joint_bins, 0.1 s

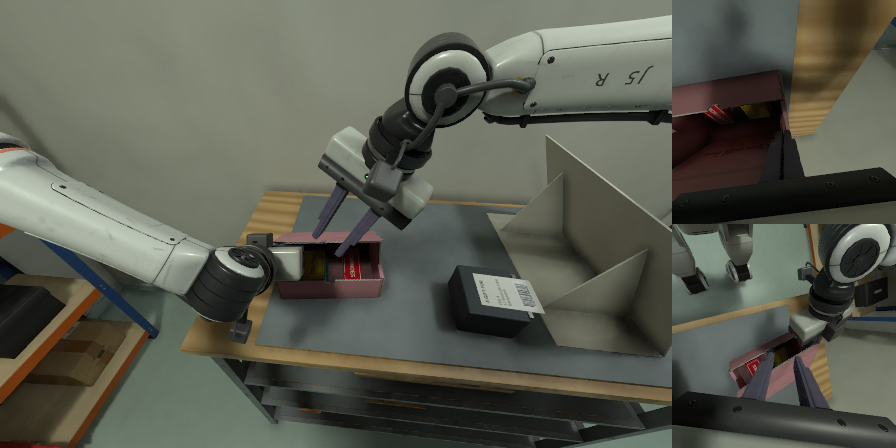R joints 119 29 -104 109 -69 58 105, 432 7 236, 15 39 -91, 46 79 41, 36. L joints 114 25 -130 130 -143 74 122, 503 119 132, 77 1 -64, -1 100 1, 2. Torso joints 365. Base. Head 0 42. Camera 153 0 520, 74 0 -67, 0 -100 0

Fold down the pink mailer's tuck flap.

124 130 127 128 125 124 124 72 128 128 128 128 128 128 128 0 128 128 128 128 128 128
